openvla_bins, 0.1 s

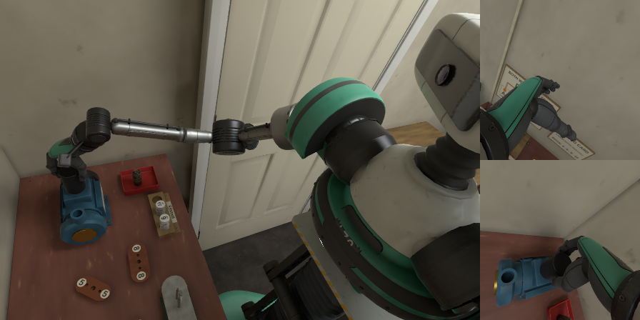R -460 41 738, -18 70 69, -96 -26 1, 43, tips 14 19 124, 24 76 125, 5 76 125, -10 41 59, -21 40 53. L -103 213 108, -93 -14 33, 35 -55 76, 96, tips 15 12 123, 21 -106 124, 4 -106 125, -13 -107 122, -28 -104 102. Base. Camera 1671, 18 -70 -69

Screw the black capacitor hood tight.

128 127 128 120 157 158 74 128 128 128 128 128 128 128 128 128 128 128 128 128 128 128 128 128 128 128 128 128 255 128 128 128 128 128 128 128 128 128 128 128 128 128 128 128 128 128 128
